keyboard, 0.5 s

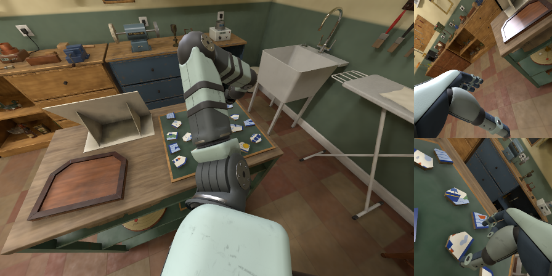R 63 480 579, -1 100 -1, -46 0 89, 46, tips 13 -1 105, 13 80 105, 5 36 63, -8 34 55. L -459 293 -341, -1 100 0, 70 1 -71, 81, tips 13 10 103, 18 -89 104, 3 -90 105, -11 -90 102. Base. Head -75 50. Camera 567, 0 77 64, 100 0 0

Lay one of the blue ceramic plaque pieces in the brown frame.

R> a2 f36 w6 x1
